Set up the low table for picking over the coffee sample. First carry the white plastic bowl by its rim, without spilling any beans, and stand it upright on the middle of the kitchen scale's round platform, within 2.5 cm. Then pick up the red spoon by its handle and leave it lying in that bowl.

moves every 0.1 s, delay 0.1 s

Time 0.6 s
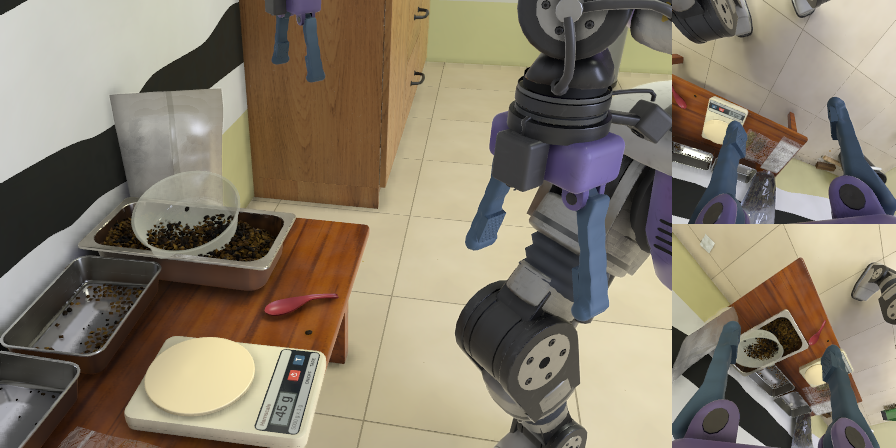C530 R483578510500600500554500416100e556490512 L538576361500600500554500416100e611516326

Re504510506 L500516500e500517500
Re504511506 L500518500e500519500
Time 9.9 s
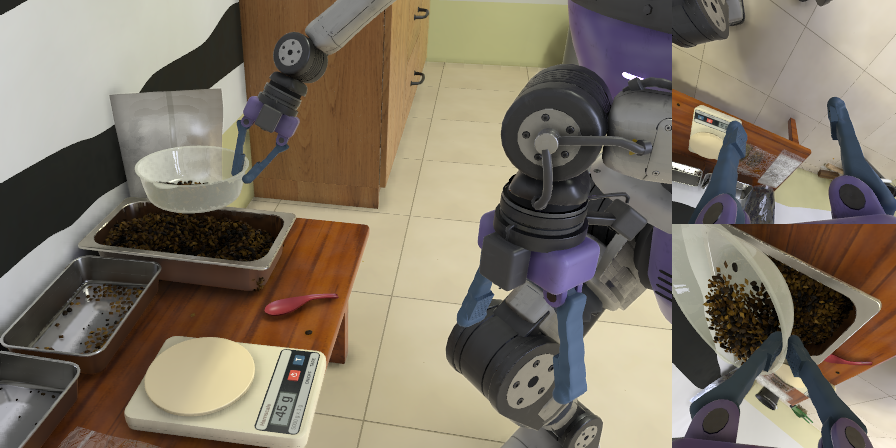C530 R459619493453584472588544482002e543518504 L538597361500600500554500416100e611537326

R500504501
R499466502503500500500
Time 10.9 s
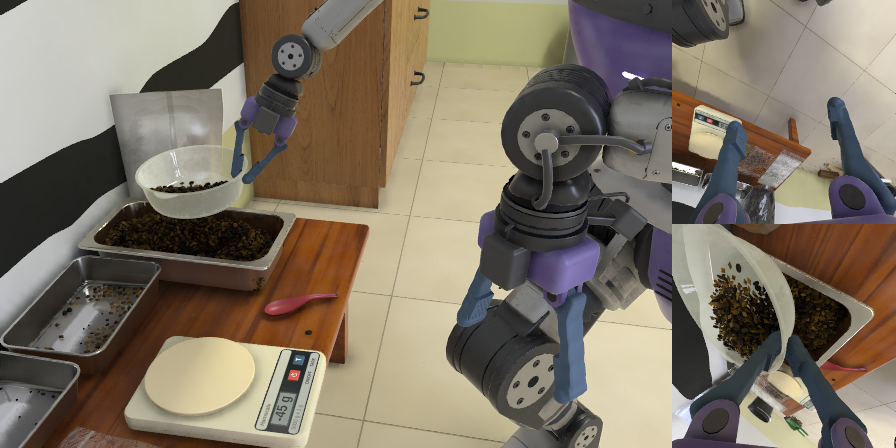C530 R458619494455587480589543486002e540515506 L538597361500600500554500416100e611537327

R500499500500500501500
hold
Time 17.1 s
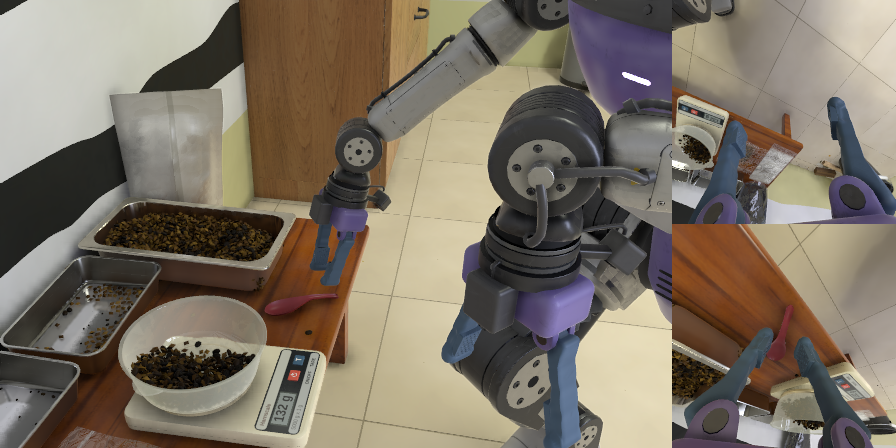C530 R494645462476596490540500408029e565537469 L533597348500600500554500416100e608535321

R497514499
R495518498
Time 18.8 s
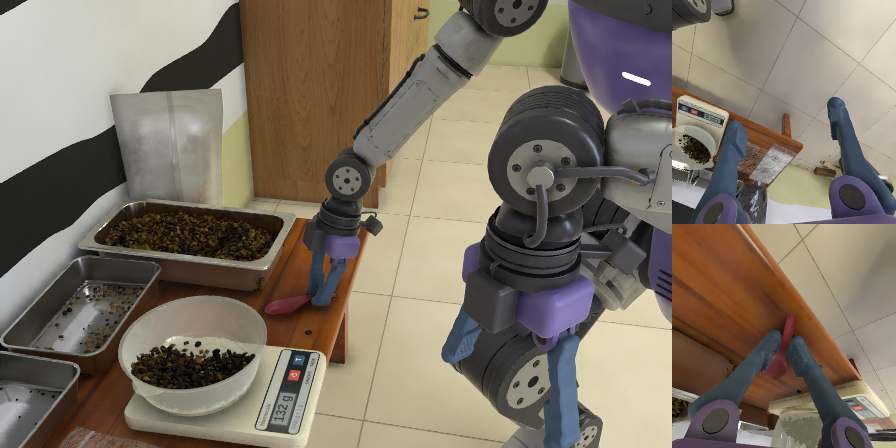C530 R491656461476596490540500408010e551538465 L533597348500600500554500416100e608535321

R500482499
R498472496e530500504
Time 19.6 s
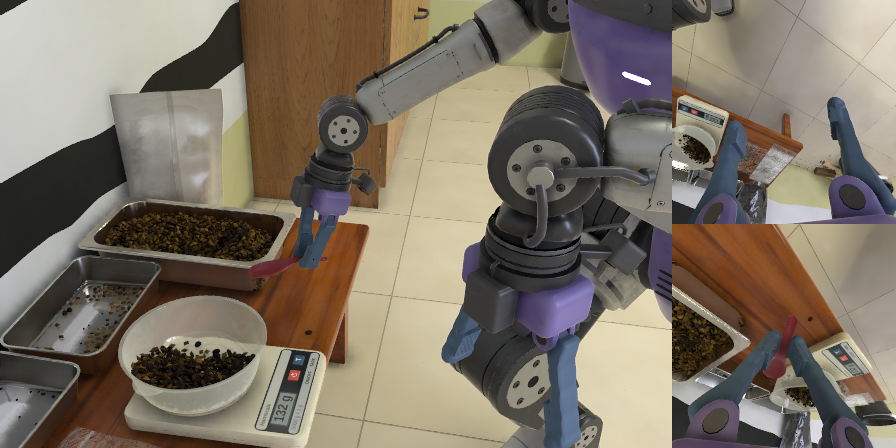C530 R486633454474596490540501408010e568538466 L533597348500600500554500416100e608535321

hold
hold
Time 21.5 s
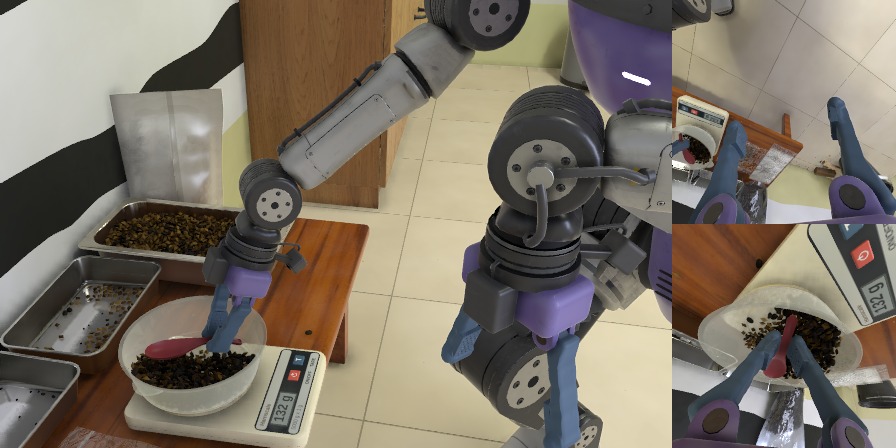C530 R459640414463592485539500408010e537537440 L533597348500600500554500416100e608535321

R501506500
hold
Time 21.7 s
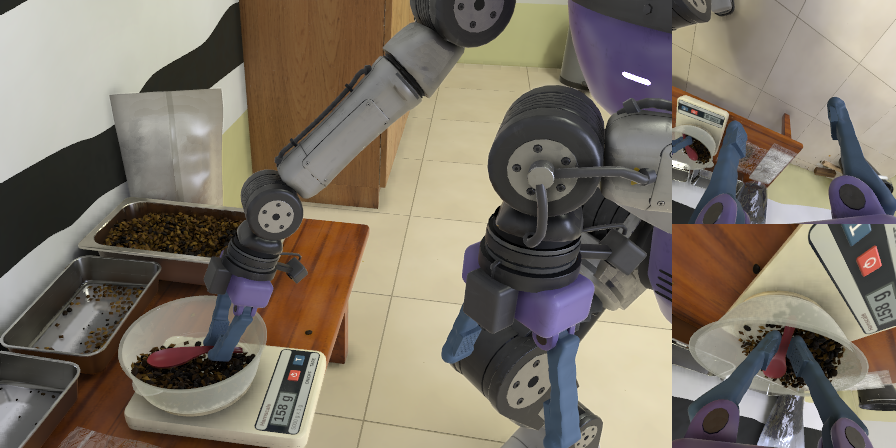C530 R459643414463592485539500408010e533536439 L533597348500600500554500416100e608535321

hold
hold
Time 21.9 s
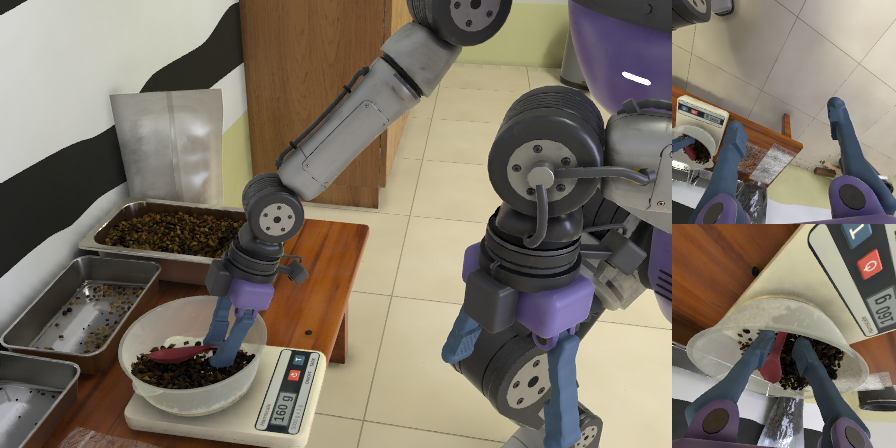C530 R459643414463592485539500408024e533535439 L533597348500600500554500416100e608535321

hold
hold
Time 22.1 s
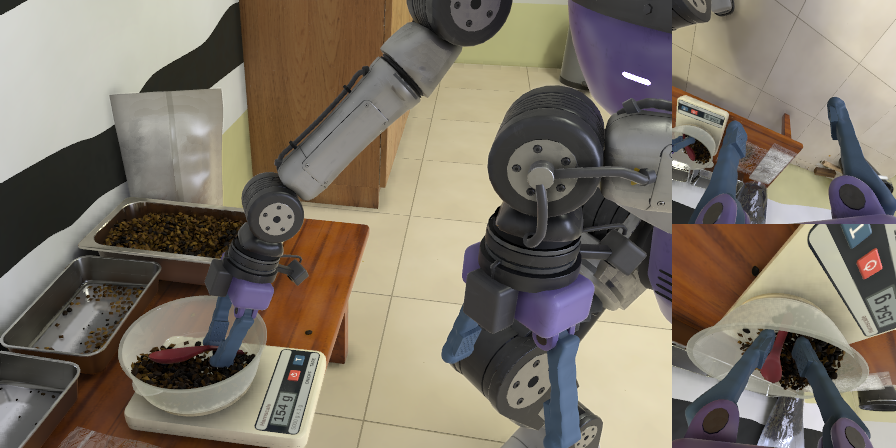C530 R459643414463592485539500408024e533535439 L533597348500600500554500416100e608535321

hold
hold
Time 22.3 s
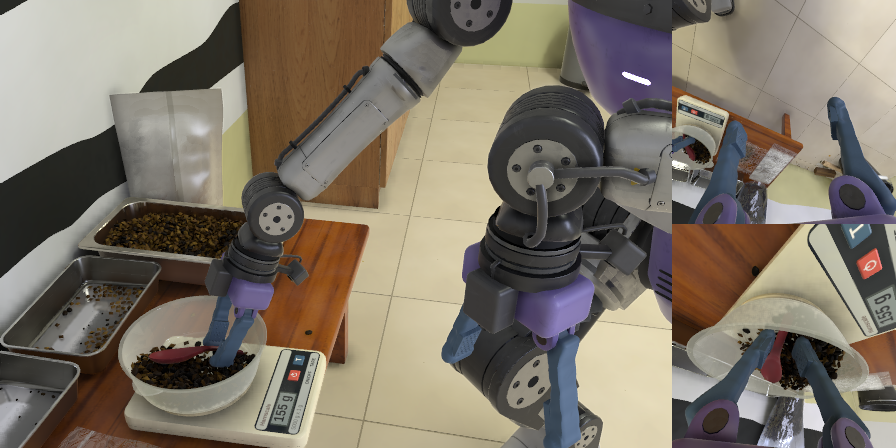C530 R459643414463592485539500408024e533535439 L533597348500600500554500416100e608535321

R501492500
R502482501
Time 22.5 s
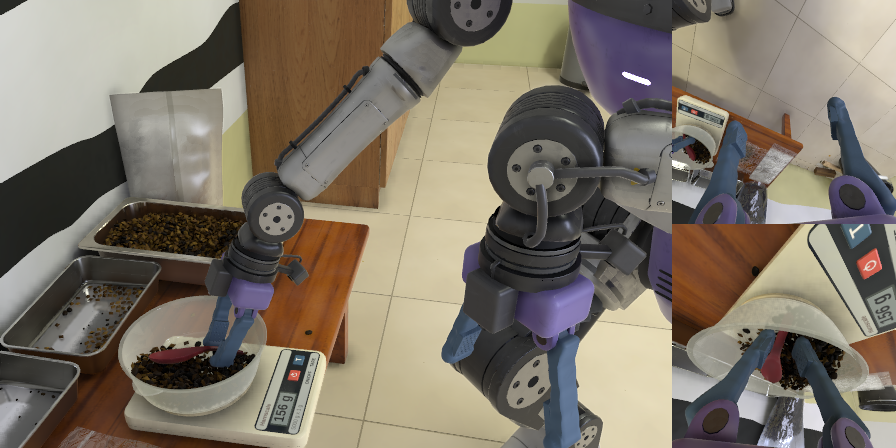C530 R459643414463592485539500408024e533535439 L533597348500600500554500416100e608535321

R505472502
R508465502
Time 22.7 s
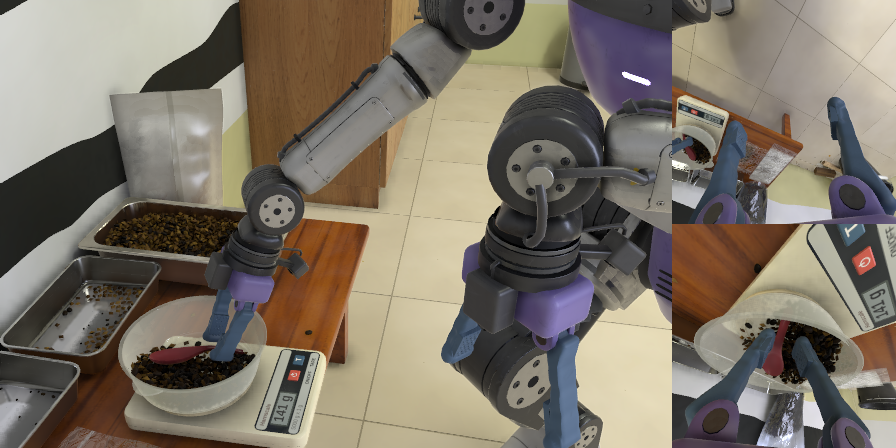C530 R460639414463592485539500408024e538537441 L533597348500600500554500416100e608535321

R514463505e541506507
R520465507
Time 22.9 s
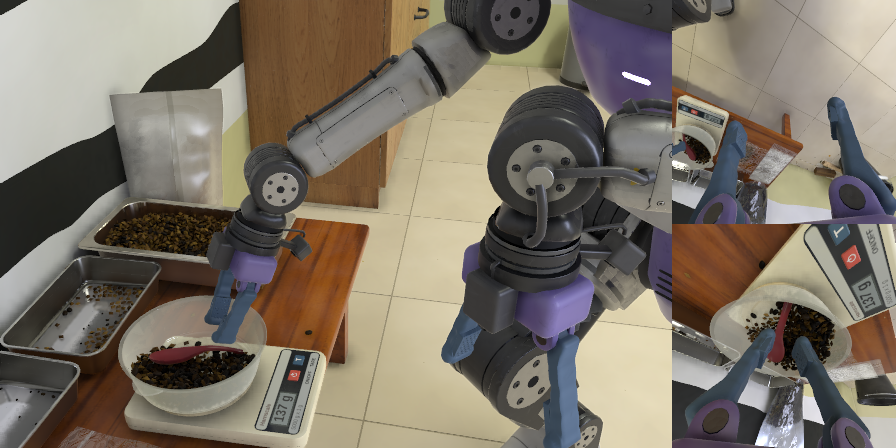C530 R461632415464592485539500408024e547539443 L533597348500600500554500416100e608535321

R525468510e539502516
R527471511e535500523
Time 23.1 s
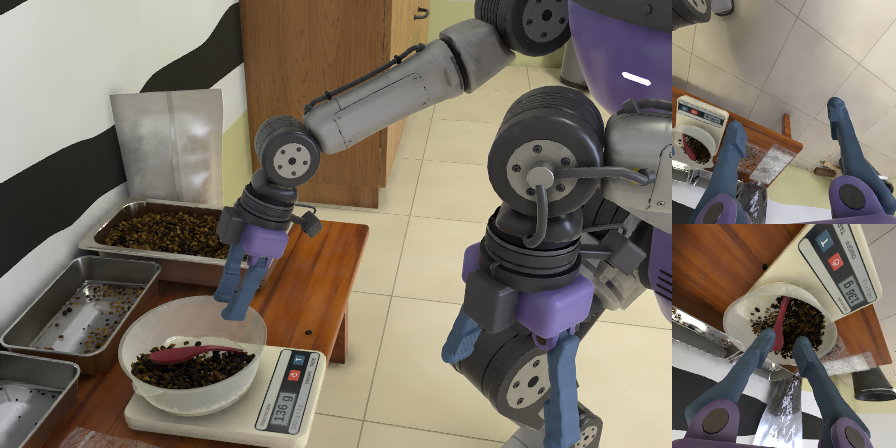C530 R466624416464592485539500408024e556540444 L533597348500600500554500416100e608535321

R523479508e527498518
R515487505
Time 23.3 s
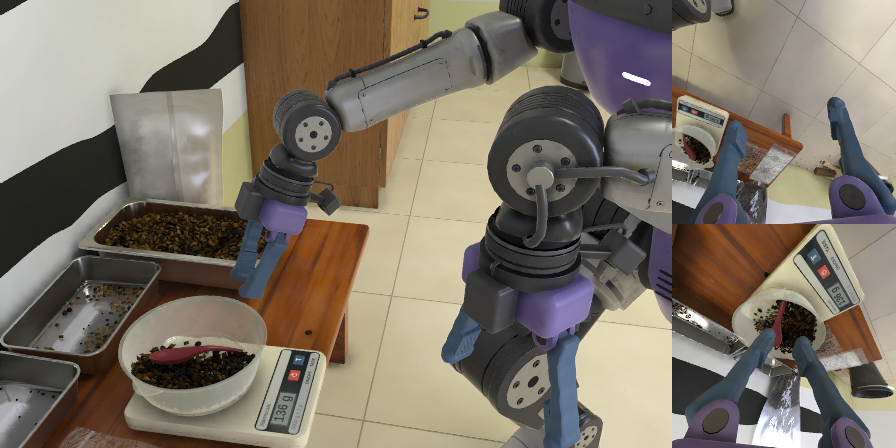C530 R472617418463592485539500408024e564540449 L533597348500600500554500416100e608535321

R508494502
R502498501
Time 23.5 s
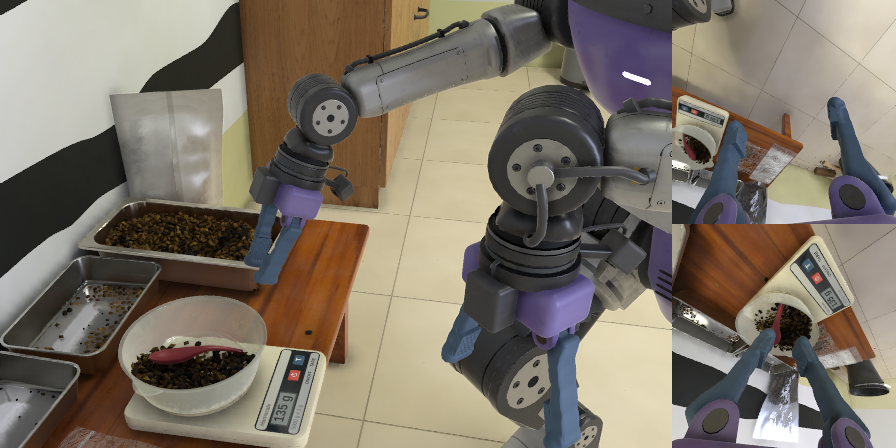C530 R475614420463592485539500408024e568539451 L533597348500600500554500416100e608535321

hold
hold
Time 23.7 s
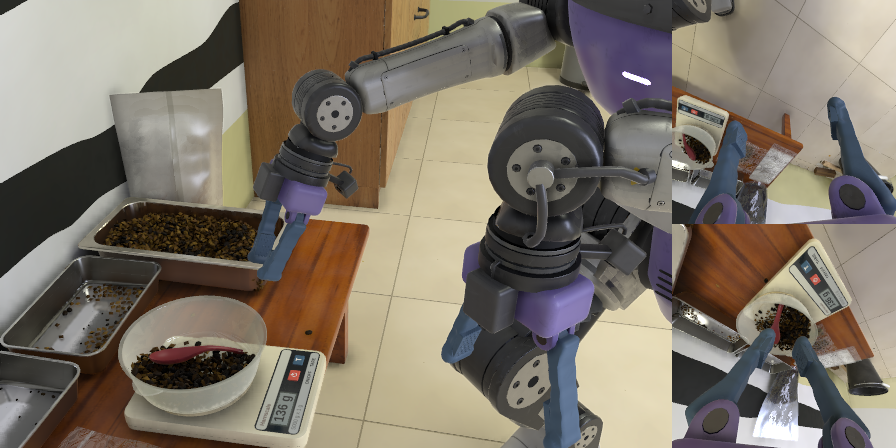C530 R476613420463592485539500408024e569539451 L533597348500600500554500416100e608535321

hold
hold
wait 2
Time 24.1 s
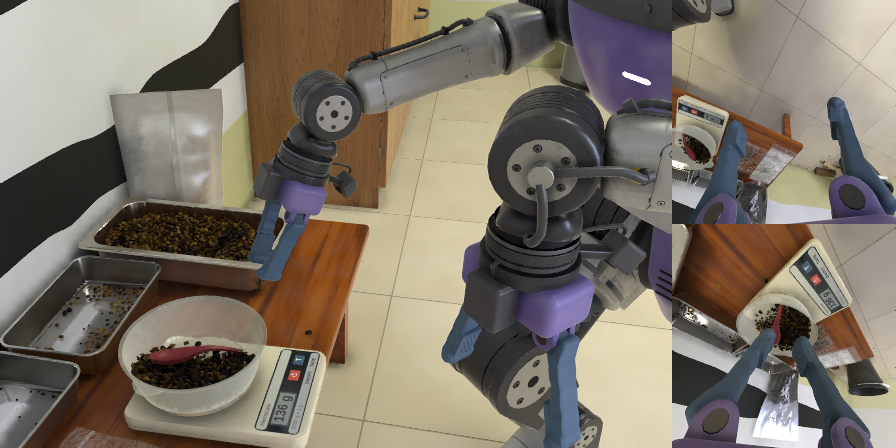C530 R476613420463592485539500408024e569539451 L533597348500600500554500416100e608535321

hold
hold
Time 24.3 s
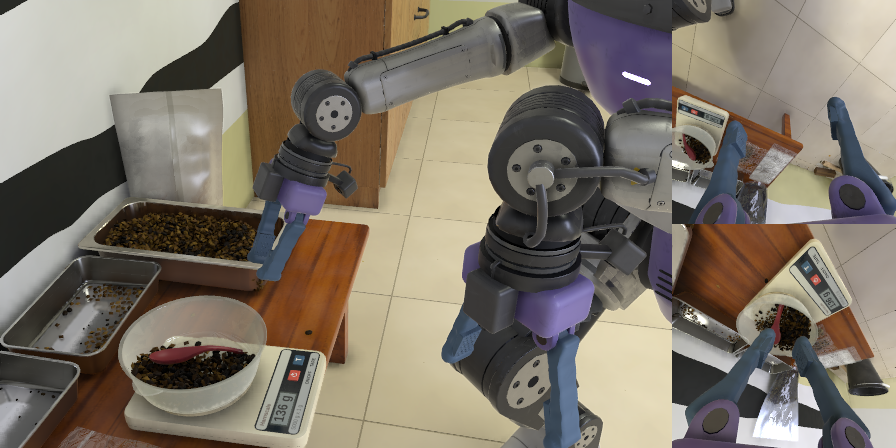C530 R476613420463592485539500408024e569539451 L533597348500600500554500416100e608535321

hold
hold
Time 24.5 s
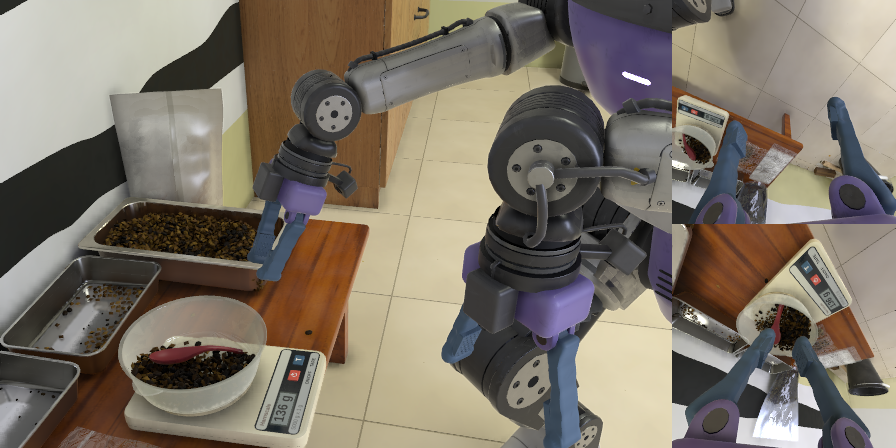C530 R476613420463592485539500408024e569539451 L533597348500600500554500416100e608535321

hold
hold
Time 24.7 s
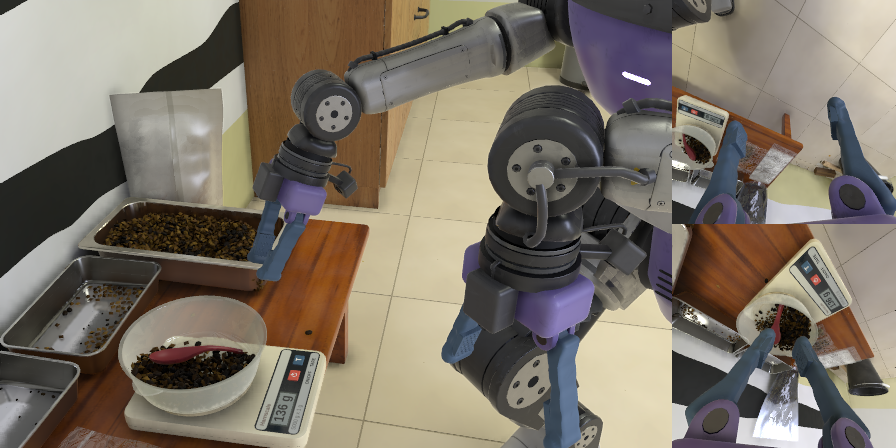C530 R476613420463592485539500408024e569539451 L533597348500600500554500416100e608535321

hold
hold
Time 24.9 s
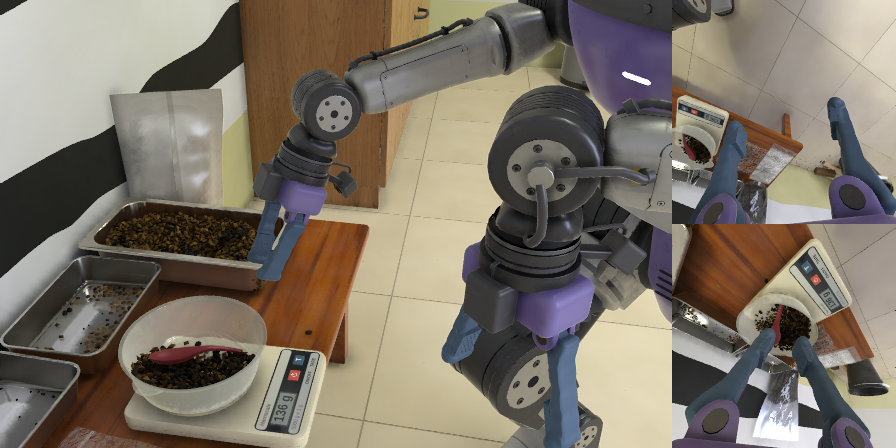C530 R476613420463592485539500408024e569539451 L533597348500600500554500416100e608535321

done
